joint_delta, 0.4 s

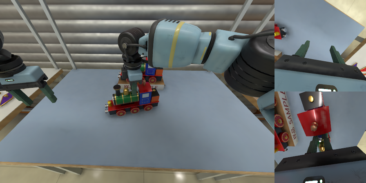R joints 138 2 -100 68 -73 86 -41, 562 35 138, 1 1 -100, -96 -27 -1, 21. L joints 152 69 -104 114 105 -99 -122, 444 359 180, -1 1 -100, -22 97 1, 70. Torso joints 319. Base. Camera 224 3 444, 73 3 -69, 4 -100 0

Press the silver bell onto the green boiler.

R501499501497502504500480 L500500500501500500500500
